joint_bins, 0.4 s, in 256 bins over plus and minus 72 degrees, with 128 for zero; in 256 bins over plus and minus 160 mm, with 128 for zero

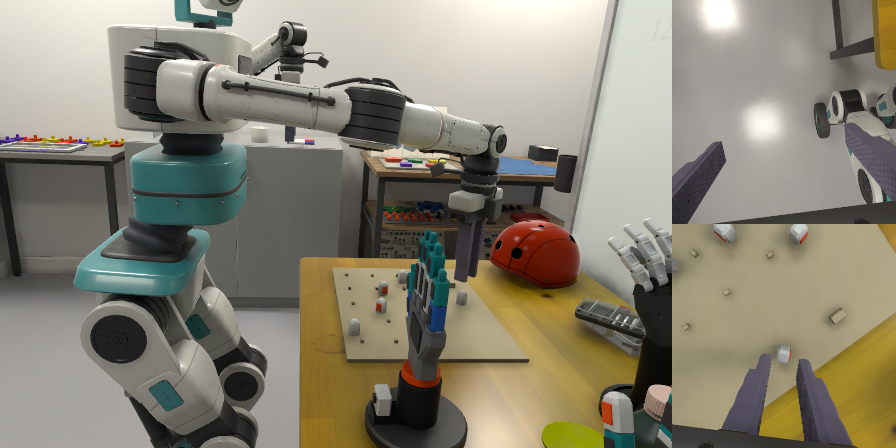R joints 85 14 -96 56 -90 81 88, 586 -113 76, 0 0 -100, 72 70 0, 28. L joints 108 101 -74 139 -65 114 -138, 220 380 275, 0 0 -100, 0 -100 0, 128. Torso joints 326. Base. Camera 265 -973 432, 7 95 -29, 100 -5 5

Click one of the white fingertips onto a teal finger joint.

121 126 126 122 125 122 126 56 128 128 128 128 128 128 128 255 128 128 128 128
